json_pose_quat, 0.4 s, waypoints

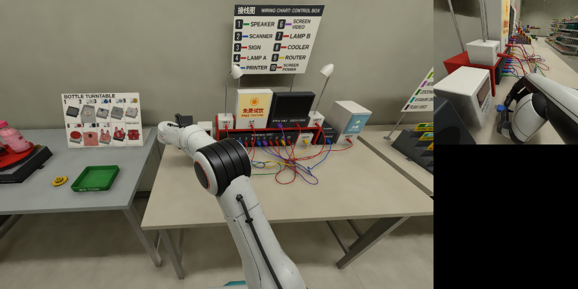R 763 173 33, 52 -6 -85, -10 -99 1, 2, tips 25 49 155, 26 82 157, 9 64 88, -14 62 78, -32 60 71. Base. Head -3 37. Camera 29 153 622, 80 -4 -60, -5 -100 0
{"arm": {"position": [0.763, 0.173, 0.033], "rotation": [0.016, 0.962, -0.048, 0.269], "gripper": 0.002, "thumb": [0.025, 0.049, 0.155], "index": [0.026, 0.082, 0.157], "middle": [0.009, 0.064, 0.088], "ring": [-0.014, 0.062, 0.078], "little": [-0.032, 0.060, 0.071]}, "base": [0.000, 0.000, 0.000], "head": [-0.051, 0.644]}

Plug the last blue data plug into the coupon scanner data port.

{"arm": {"position": [0.769, 0.174, 0.032], "rotation": [0.015, 0.962, -0.042, 0.269], "gripper": 0.000, "thumb": [0.027, 0.060, 0.150], "index": [0.027, 0.072, 0.152], "ring": [-0.014, 0.062, 0.079], "little": [-0.031, 0.059, 0.072]}}
